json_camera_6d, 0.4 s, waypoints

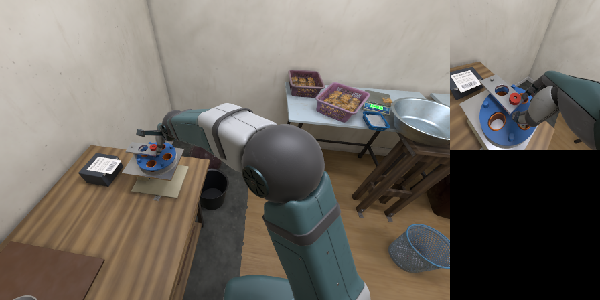R -246 -12 728, -40 68 61, -16 -71 68, 22, tips 15 21 124, 15 72 126, 6 44 74. Base. Camera 729, 0 -69 -72
{"arm": {"position": [-0.246, -0.012, 0.728], "rotation": [-0.900, -0.176, -0.399, -0.165, -0.710, 0.685], "gripper": 0.022, "thumb": [0.015, 0.021, 0.124], "index": [0.015, 0.072, 0.126], "middle": [0.006, 0.044, 0.074]}, "base": [0.000, 0.000, 0.000]}

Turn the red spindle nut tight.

{"arm": {"position": [-0.263, -0.026, 0.744], "rotation": [-0.903, -0.162, -0.398, -0.175, -0.706, 0.686], "gripper": 0.022, "thumb": [0.015, 0.021, 0.124], "index": [0.015, 0.072, 0.126], "middle": [0.006, 0.043, 0.074]}, "base": [0.000, 0.000, 0.000]}
